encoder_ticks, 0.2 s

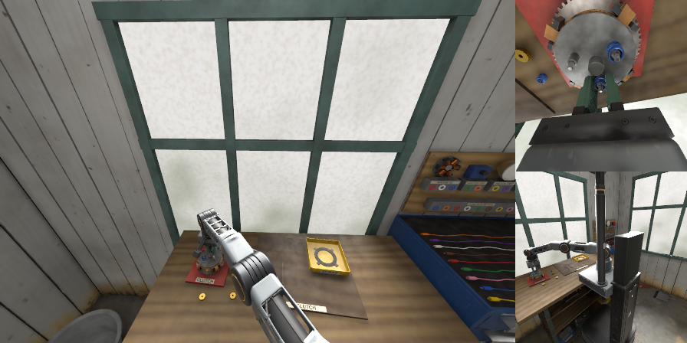R joints -38 76 29 0 72 43, 578 403 80, 4 3 -100, 8 100 3, 17. Torso joints 574. Base. Camera 32 170 771, 89 3 -46, 4 -100 0
1617,2912,2377,2046,2871,2536,17,574,0,0,2048

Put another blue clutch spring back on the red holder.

1617,2911,2381,2046,2870,2535,28,574,0,0,2048
